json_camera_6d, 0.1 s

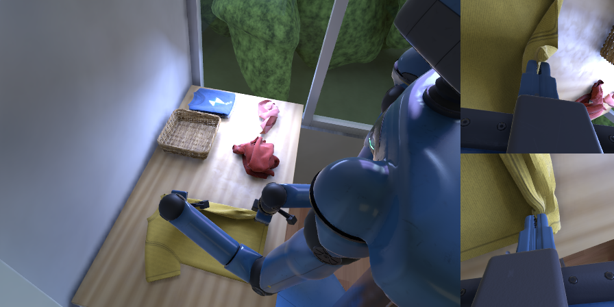R 111 231 1116, -8 47 88, 35 -81 47, 2. L -173 181 1089, -4 14 99, 13 -98 14, 3. Base. Camera 1036, 3 -66 -75
{"right": {"position": [0.111, 0.231, 1.116], "rotation": [-0.934, -0.344, 0.095, 0.347, -0.811, 0.471], "gripper": 0.002}, "left": {"position": [-0.173, 0.181, 1.089], "rotation": [-0.991, -0.133, -0.024, 0.129, -0.981, 0.142], "gripper": 0.003}, "base": [0.000, 0.000, 0.000]}

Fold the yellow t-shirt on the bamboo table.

{"right": {"position": [0.109, 0.240, 1.118], "rotation": [-0.941, -0.317, 0.120, 0.337, -0.835, 0.434], "gripper": 0.002}, "left": {"position": [-0.178, 0.207, 1.094], "rotation": [-0.998, -0.053, -0.012, 0.052, -0.993, 0.107], "gripper": 0.001}, "base": [0.000, 0.000, 0.000]}
